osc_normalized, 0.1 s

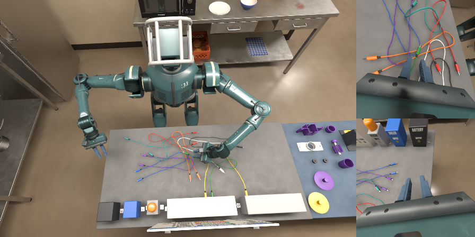R 412 -412 176, 61 19 -77, 29 -96 0, 23. L 405 110 68, -17 -63 -75, -96 27 -1, 22. Base. Camera 704 16 1159, -45 0 -89, 5 100 -2

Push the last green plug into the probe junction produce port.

[0.000, 0.000, 0.000, 0.000, 0.000, 0.000, 0.59, -0.003, -0.005, -0.002, 0.000, 0.000, 0.000, 0.61, 0.000, 0.000, 0.000]
